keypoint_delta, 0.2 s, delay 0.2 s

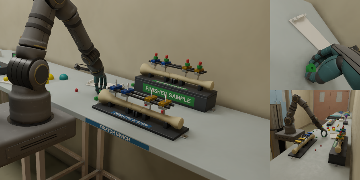R -139 409 1215, 0 100 0, 42 0 91, 18, tips 13 23 105, 20 54 106, 6 54 106. Base. Camera 423, 2 31 95, 100 -7 0

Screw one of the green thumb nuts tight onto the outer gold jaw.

R500500500507499516493499486t501510497i499495498m499496498 B500500500
